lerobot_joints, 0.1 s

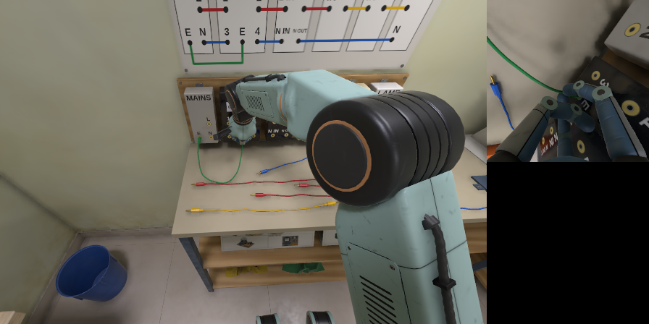R joints -19 26 75 -15 46 27, 632 180 77, 40 0 -92, 92 0 40, 14, tips 0 28 100, 7 -4 139, -8 -4 139. Torso joints 106. Base. Camera 74 205 535, 70 -4 -72, -6 -100 0
{"j1.pos": -19.2, "j2.pos": 25.6, "j3.pos": 75.0, "j4.pos": -15.3, "j5.pos": 45.9, "j6.pos": 26.7, "grip.pos": 10, "thumb_x.pos": 0.0, "thumb_y.pos": 27.5, "thumb_z.pos": 99.8, "index_x.pos": 7.3, "index_y.pos": -4.2, "index_z.pos": 138.8, "middle_x.pos": -8.1, "middle_y.pos": -4.5, "middle_z.pos": 139.1, "t1.pos": 105.7, "forward.pos": 0.0, "left.pos": 0.0, "turn_left.pos": 0.0}

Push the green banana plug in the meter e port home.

{"j1.pos": -19.2, "j2.pos": 25.9, "j3.pos": 74.8, "j4.pos": -15.4, "j5.pos": 45.8, "j6.pos": 26.7, "grip.pos": 16, "thumb_x.pos": 0.0, "thumb_y.pos": 28.5, "thumb_z.pos": 101.8, "index_x.pos": 16.3, "index_y.pos": 0.8, "index_z.pos": 140.8, "middle_x.pos": -18.1, "middle_y.pos": 0.5, "middle_z.pos": 141.1, "t1.pos": 105.6, "forward.pos": 0.0, "left.pos": 0.0, "turn_left.pos": 0.0}
